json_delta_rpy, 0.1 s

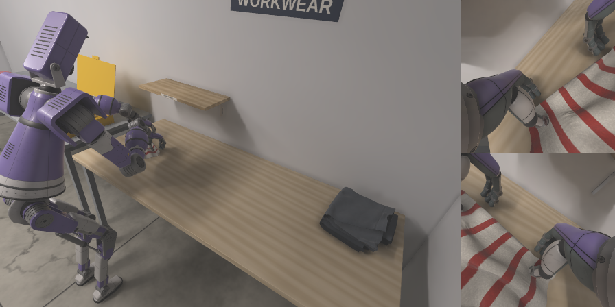R 522 -82 824, 3 -1 -100, 97 -23 3, 35, tips 15 22 124, 21 72 125, 4 72 125, -12 72 122. L 604 88 821, 3 -2 -100, -86 51 -3, 50, tips 15 -14 124, 21 -79 126, 4 -80 125, -13 -80 122. Base. Camera -371 -1121 1639, 74 42 -53, 53 -85 7

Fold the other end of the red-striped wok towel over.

{"right": {"position": {"x": 0.9, "y": -0.4, "z": -0.1}}, "left": {"position": {"x": 1.2, "y": -0.7, "z": -0.5}, "grip": 0.52}}
